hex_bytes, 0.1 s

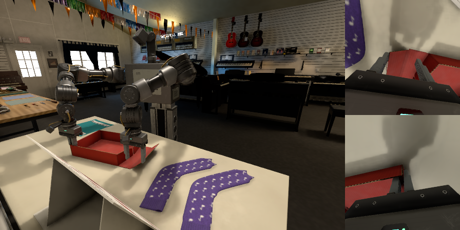R -530 414 760, -1 100 0, -94 -1 35, 9. L -176 402 633, -3 100 0, -94 -3 34, 71. Base. Camera 1254, -1 30 95, 100 2 0

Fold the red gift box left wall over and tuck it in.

800800800800800800FFF8018217CF7CE7FD8095DF800800800
